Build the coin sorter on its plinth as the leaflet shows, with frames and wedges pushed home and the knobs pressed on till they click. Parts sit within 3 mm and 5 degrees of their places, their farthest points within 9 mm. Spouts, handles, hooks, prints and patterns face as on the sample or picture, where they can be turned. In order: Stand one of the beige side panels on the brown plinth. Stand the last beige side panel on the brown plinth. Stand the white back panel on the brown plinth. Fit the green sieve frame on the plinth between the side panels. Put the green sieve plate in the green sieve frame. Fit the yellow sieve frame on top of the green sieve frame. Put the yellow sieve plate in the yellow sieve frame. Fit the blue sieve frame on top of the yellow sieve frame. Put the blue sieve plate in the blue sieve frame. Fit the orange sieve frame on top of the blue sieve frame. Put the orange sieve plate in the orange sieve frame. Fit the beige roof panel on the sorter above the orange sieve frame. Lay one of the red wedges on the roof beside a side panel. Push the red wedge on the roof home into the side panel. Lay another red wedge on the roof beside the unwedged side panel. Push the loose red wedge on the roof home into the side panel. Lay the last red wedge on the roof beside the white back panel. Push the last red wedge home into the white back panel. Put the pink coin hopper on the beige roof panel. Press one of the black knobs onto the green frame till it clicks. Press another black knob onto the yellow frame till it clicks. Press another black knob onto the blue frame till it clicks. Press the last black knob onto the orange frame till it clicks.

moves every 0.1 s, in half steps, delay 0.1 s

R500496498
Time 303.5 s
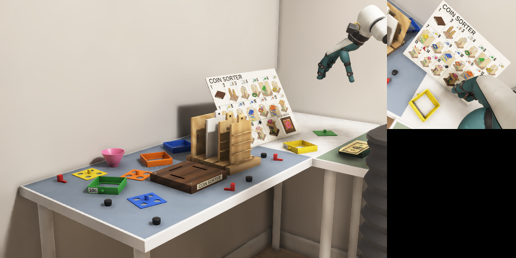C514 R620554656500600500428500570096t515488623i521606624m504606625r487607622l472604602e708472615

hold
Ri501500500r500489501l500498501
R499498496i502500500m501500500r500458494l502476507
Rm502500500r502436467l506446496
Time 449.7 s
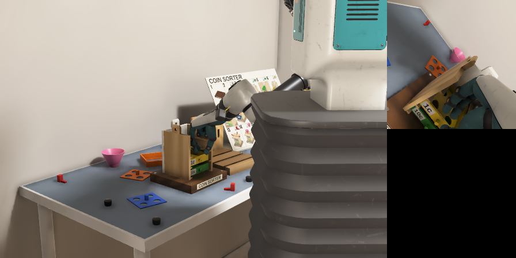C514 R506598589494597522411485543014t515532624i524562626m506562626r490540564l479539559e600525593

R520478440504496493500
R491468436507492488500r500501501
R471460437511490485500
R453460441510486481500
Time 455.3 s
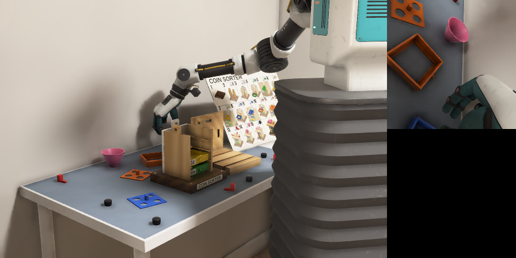C514 R474607675505597522410514459016t514531625i524563626m506563626r490540566l478539560e564534648

B495491503
B498495502
hold
hold
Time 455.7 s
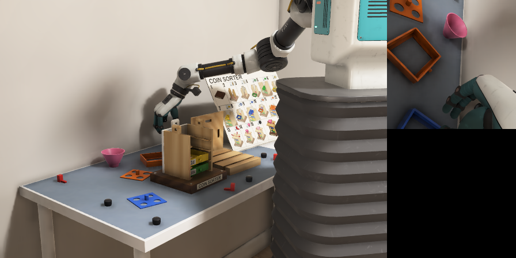C514 R474607679505598522410514458016t514531625i524563626m506563626r490540566l478539560e564534652

hold
hold
hold
R501506498
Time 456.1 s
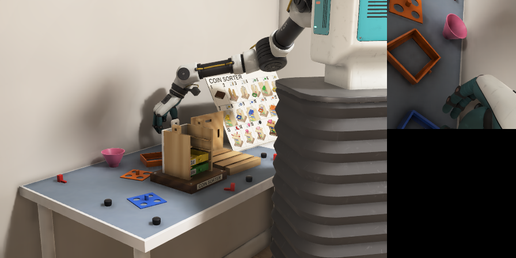C514 R474607678505597522410514458016t514531625i524563626m506563626r490540566l478539560e564534652

R502516493
R502522491
R501518494
R501510496
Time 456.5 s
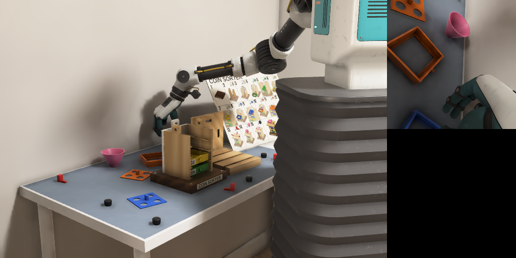C514 R474610678505598522410514458016t514531625i524563626m506563626r490540566l478539560e563536650

hold
hold
hold
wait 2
R500494500
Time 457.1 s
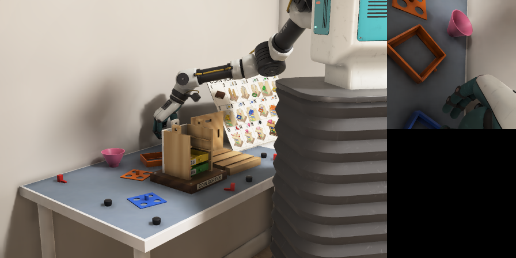C514 R474612677505597522410514458016t514531625i524563626m506563626r490540566l478539560e563537649

hold
hold
hold
R502510500
R502524501500500502500
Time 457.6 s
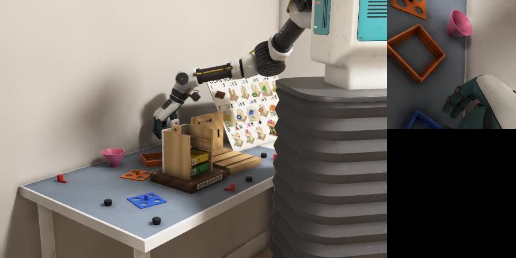C514 R473611678505597522410514458016t514531625i524563626m506563626r490540566l478539560e562537649

R505532503
R503530503
R503528505500500500500
R501522504
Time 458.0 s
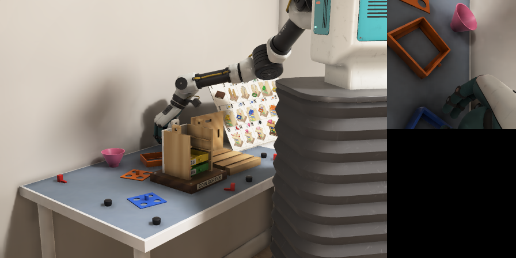C514 R474618679504598522410513458016t514531625i524563626m506563626r490540566l478539560e560540646

R502510501
R501502498
hold
Rt501506500i500494500m500494500
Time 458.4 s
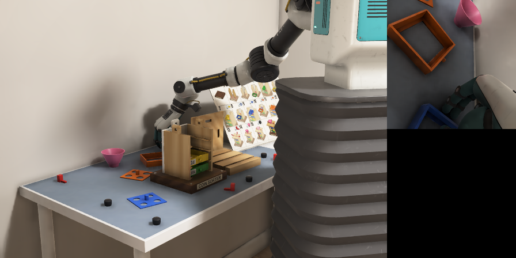C514 R474621680504598521410513458016t514531625i524563626m506563626r490540566l478539560e557541644

hold
Ri500493500m500494500
Rt500505499i500493499m500494499
Rt500505500i500493500m500494500
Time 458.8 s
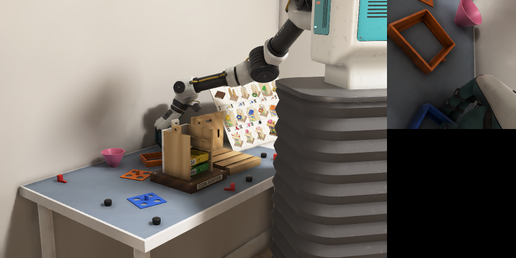C514 R474621680504598522410513458005t515537625i524557626m506557626r490540566l478539560e557541644

Rt500501500i500496500m500497500
Rt500505498i499498498m500499498r500500499l500500499
Rt501510496i498497498m500497497r500500497l501500497
Rt501513495i498496497m500496497
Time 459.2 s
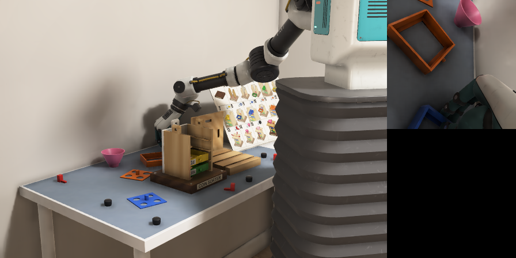C514 R474621680504598522410513458001t515537625i524553626m506554625r490540566l478539559e557541644

Rr500500497
Ri499494498m499495498r500500497l501500497
Rt501510497
Rr500500497
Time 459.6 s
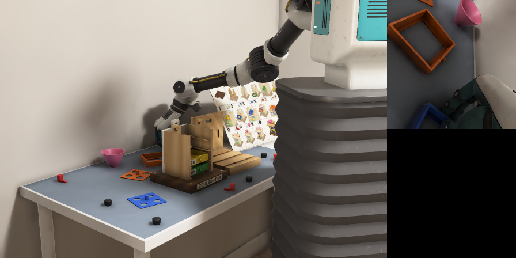C514 R474621680504598522410513458000t515539624i524554626m506554625r490540562l479539556e557541644

Rr500500497l500500498
R501486498
R501472498r500501497l500500498
R498460492
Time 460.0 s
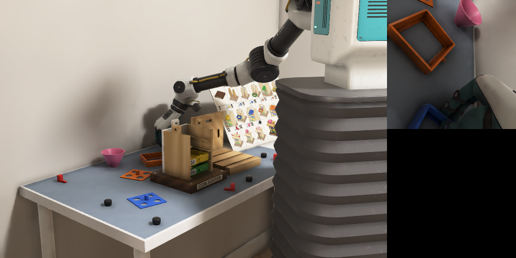C514 R474621680504598521410513458000t515539624i524554626m506554625r490540559l479539554e557541644

R493456481500502500500
R481454463500506500500r500501499l500501499
R468454442500508500500
R457458424500510500500
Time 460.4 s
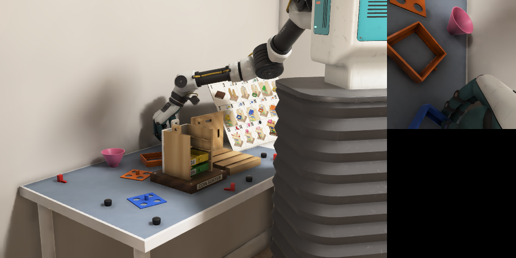C514 R472613676504598522410513459000t515539624i524554626m506554625r490541557l479540552e561539647

R451460415500512500500r499501499l500501499
R450462411500512500500
R448464410500512500500
R448470410500512500500
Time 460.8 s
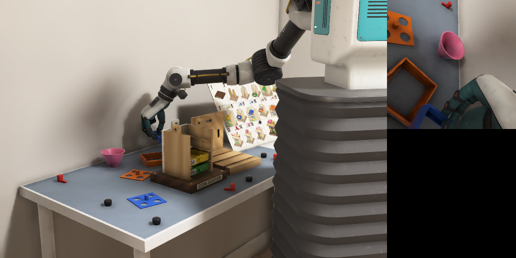C514 R462605660506598521407513466000t515539624i524554626m506554625r490542556l478541551e558544641

R448474410500512500500
R445478406500514500500
R447484408500514500500
R447488406500512500500
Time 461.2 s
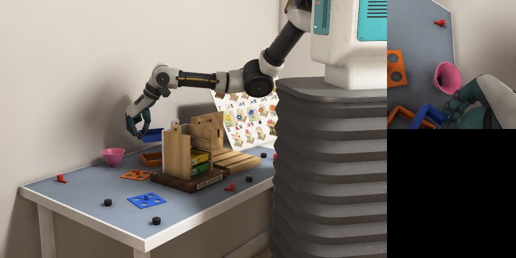C514 R451601642508598520404513475000t515539624i524554626m506554625r490542556l478541551e549551627

R447492408500512502500
R448496412500512502500
R454500419500512500500
R463500431502508500500
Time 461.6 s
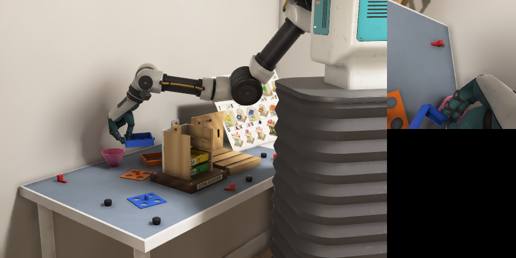C514 R440600624510598519402513484000t515539624i524554626m506554625r490542556l478541551e537554608

R474500451502506500500
R487500472
hold
R501496498
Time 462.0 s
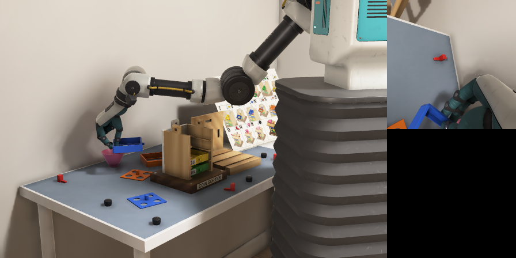C514 R434600613511597519402514488000t515539624i524554626m506554625r490542556l478541551e531552597

R502496500
hold
B500501500
B503506497
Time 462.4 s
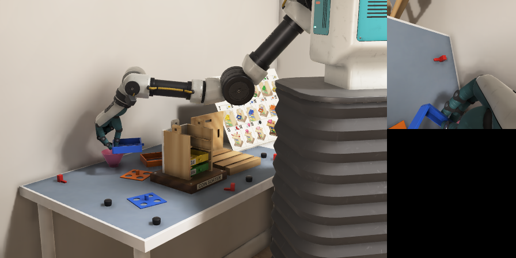C514 R434601613511598519402513488000t515539624i524554626m506554625r490542556l478541551e531552597

B509516493
B515527487
B521537483
B526545479
